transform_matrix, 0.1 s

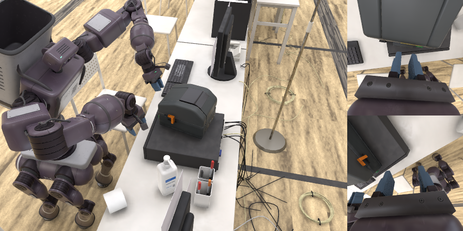R 595 -118 294, 16 16 -97, -46 -86 -21, 58. L 608 198 275, 45 -15 -88, -25 -97 3, 20. Camera 938 -929 1193, -16 71 -69, 98 22 0
right matrix: 0.873 -0.460 0.163 0.595 -0.483 -0.862 0.156 -0.118 0.069 -0.215 -0.974 0.294; gripper: 0.058
left matrix: 0.858 -0.250 0.448 0.608 -0.205 -0.968 -0.147 0.198 0.470 0.034 -0.882 0.275; gripper: 0.020

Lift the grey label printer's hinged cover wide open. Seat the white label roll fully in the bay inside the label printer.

right matrix: 0.828 -0.535 0.167 0.569 -0.552 -0.830 0.077 -0.168 0.097 -0.156 -0.983 0.287; gripper: 0.078
left matrix: 0.793 -0.245 0.558 0.594 -0.187 -0.969 -0.160 0.204 0.580 0.022 -0.814 0.225
